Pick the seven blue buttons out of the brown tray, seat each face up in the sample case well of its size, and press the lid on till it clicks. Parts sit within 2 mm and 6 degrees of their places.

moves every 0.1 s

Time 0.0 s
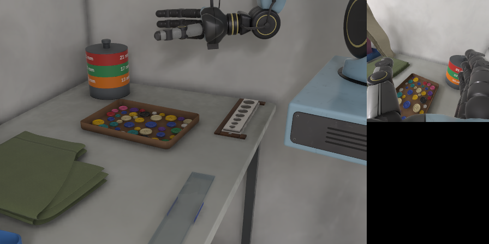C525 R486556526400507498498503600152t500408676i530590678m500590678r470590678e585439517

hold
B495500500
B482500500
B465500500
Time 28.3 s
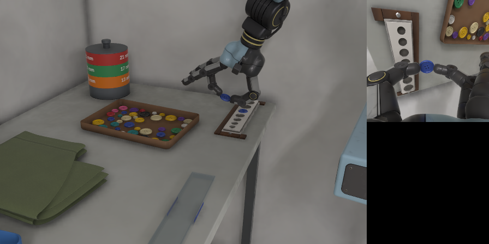C525 R533603516471593520412465533026t500472658i530615665m500521660r470616664e576436451

R538506532499505492500e485507505
R526506528498504491500e471511499
R517506523497503490500
R515505522497503489500
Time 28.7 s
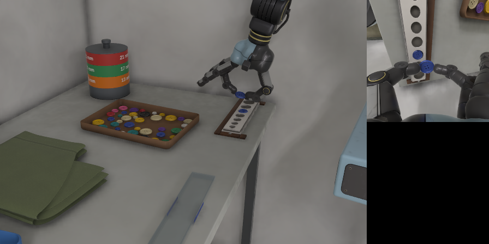C525 R543605525481596519411475537026t500472658i530615665m500521660r470616664e568439452

R516506527496503488500e459521501
R517509533494503486500e456527510
R517513533494503487500e463527520
R514515526496502491500e475522522
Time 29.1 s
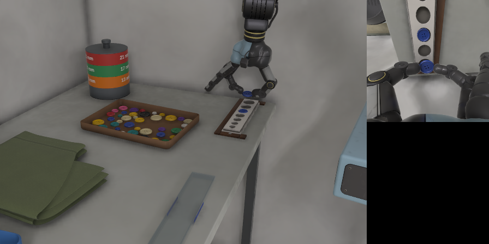C525 R550609537498599512410493542026t500472658i530615665m500521660r470616664e553448456

R508511515499501495500e487513516
R503506506e494506507
Re498502501
hold
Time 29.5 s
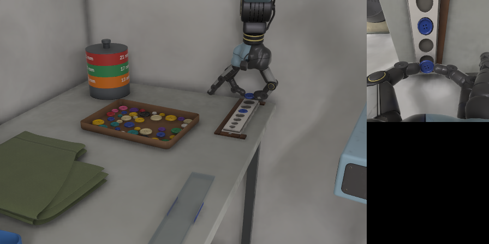C525 R553612541503599510410498543026t500472658i530615665m500521660r470616664e549452461

hold
R500505500
R500509500
R500511500
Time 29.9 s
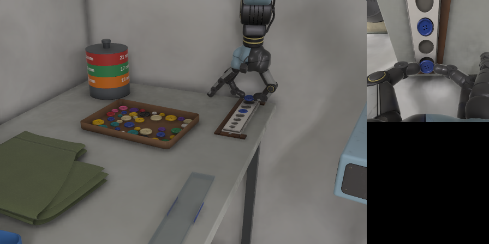C525 R552615541502599511410498543026t500472658i530615665m500521660r470616664e549453462

R500508501
R500505500
R500503500
hold
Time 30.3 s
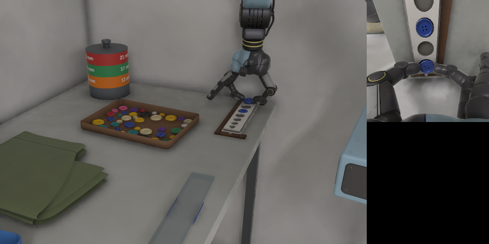C525 R552617541502599511410498543026t500472658i530615665m500521660r470616664e548454463

R500501500
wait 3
R500499500m500499500
Rt500500499m500499500
R500497500t500499500m500501500
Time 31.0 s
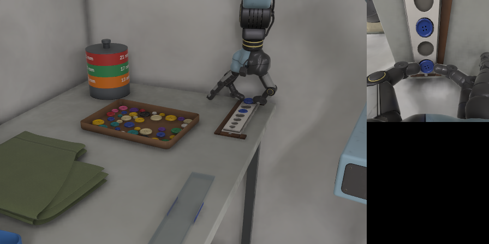C525 R552617541502599511410498543026t500472658i530615665m500522660r470616664e548454463

R500496500
R500493500t500498500m500502500
R500490498t500497500i500504497m500505500r500503498
R495483492500499502500t500498500i500506495r500506496
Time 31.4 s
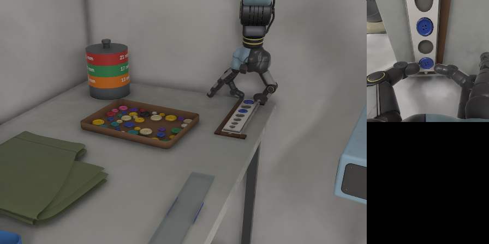C525 R552614541502599511410498543030t500471657i530616664m500524660r470617663e549452462

R490478484500498505500t500500501i500507494r500507495
R484478475500497511500i500506495e536474486
R479482470499495516500r500502498
R476487467499494518500
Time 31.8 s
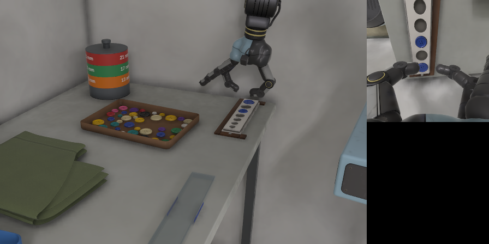C525 R547607534492599511409488540033t500470658i530623658m500527660r470624658e562443456

R474489468499494518500r500501499
R468491466498493518500r500503497
R462492465497493516500
R456493466496492513500
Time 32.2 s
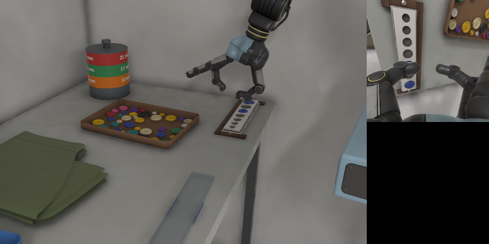C525 R535602520468594508411467532033t500471658i530624657m500527660r470622659e578437458

R451495469496492509500r500504496e495501496
R448497473497492508500e487504498
R446498476498493508500
R446499480498493508500
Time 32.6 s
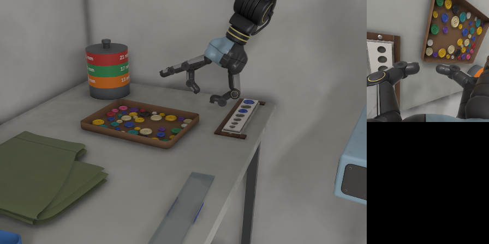C525 R513600507456590500413457524033t500471658i530624657m500527660r470622659e575438457

R446501483497493507500
R447502486498494501500
R450502488500495495500
R454501490501496491500
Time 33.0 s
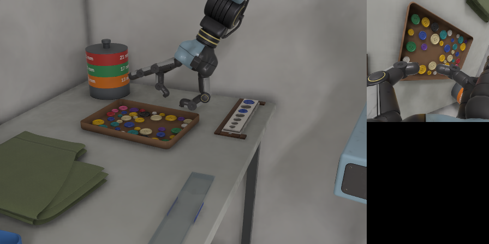C525 R492601501455589494412456517033t500471658i530624657m500527660r470622659e565442457

R461502492502497490500e470511484
R466502494503497489500e472511484
R466502494503497488500e469514484
R461503493503497485500e462519480
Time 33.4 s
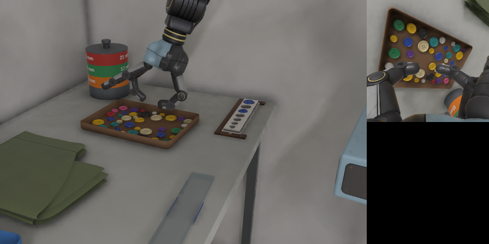C525 R479602499467594494406468513033t500471658i530624657m500527660r470622659e553446450

R457506493504497483500e456525478
R457508493505497483500e453530477
R459509494505498485500e454532477
R467512494504498490500e464528484
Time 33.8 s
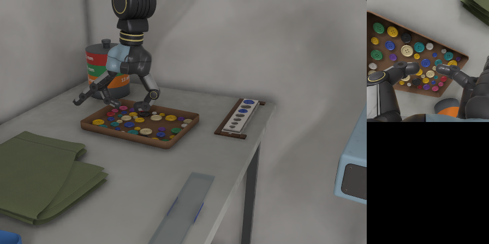C525 R461605496492600498401492507033t500471658i530624657m500527660r470622659e535458442

R477513496e477521493
R490509499501499499500
hold
hold
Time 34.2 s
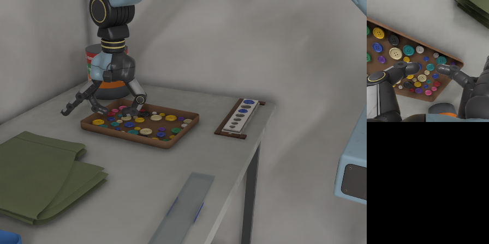C525 R455609495496600500400496505033t500471658i530624657m500527660r470622659e528464440

hold
R500501500r500503498
R500505501t500504500m500496500
R501509501t500505500m500495500
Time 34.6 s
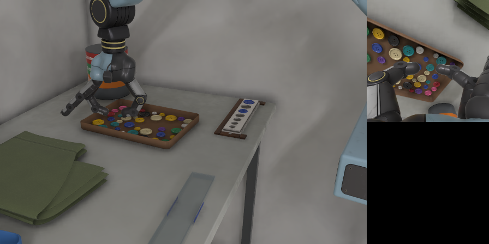C525 R455610495496600500400496505032t500471658i530624657m500526660r470624658e528464440

R502512502m500495500
R502513502t500504500m500496500
R502513502
R501513501500500499500t500501498i500499501m500496498r500499501
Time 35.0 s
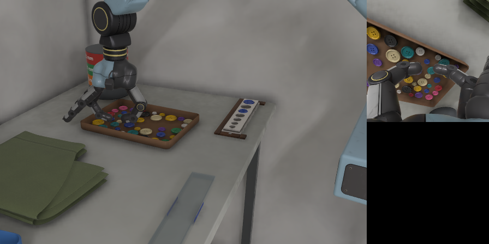C525 R456615496496600500400496505021t500476658i530624657m500521660r470625657e526466442

R501513500t500499499i500500499m500499500r500501500
R500513500i500500499m500499500
R500510500t500502499i500497502m500496498r500496503
R500506500t500501500i500501499m500501500r500499501
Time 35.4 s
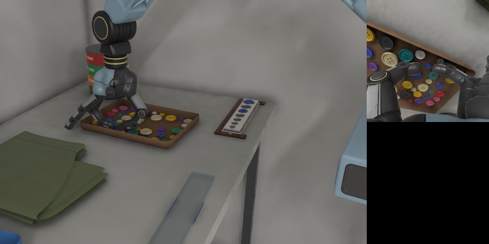C525 R456620496497600500400497505019t500476657i530623657m500519659r470623658e524469443

R500503500t500502501i500501500r500502498
Rt500501501i500502499
Rm500501501r500503497
Rr500503497
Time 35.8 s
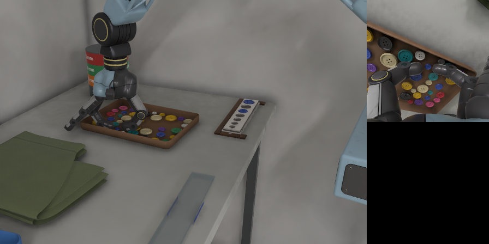C525 R456620496497600500400497505019t500478658i530625657m500520659r470623659e524469443

hold
Rt500502500m500499500r500503497
Rt500505500m500495500
R500500500
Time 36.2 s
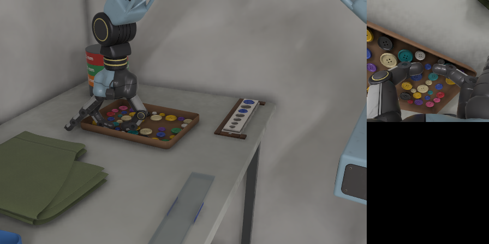C525 R456620496497600500400497505016t500479658i530625657m500519660r470622660e524469443

Rt500504500m500495500r500503497
Rt500503500m500495500
Rt500503500m500495500
Rt500503500m500495500
